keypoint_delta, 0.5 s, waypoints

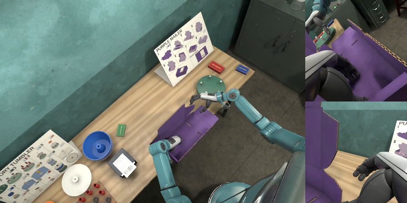R 132 1199 556, -58 74 -36, -76 -31 57, 59, tips 15 12 125, 21 85 126, 4 86 125. L -10 1249 334, 1 100 -1, -70 0 -71, 46, tips 16 -16 125, 21 -78 125, 4 -77 125. Base. Camera 2067, -10 89 45, 99 11 0

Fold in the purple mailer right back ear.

R449417457528525538553552546t500500499i500497500m500496501 L499514500497500494503500500t499499499i500498501m500495502 B500500500
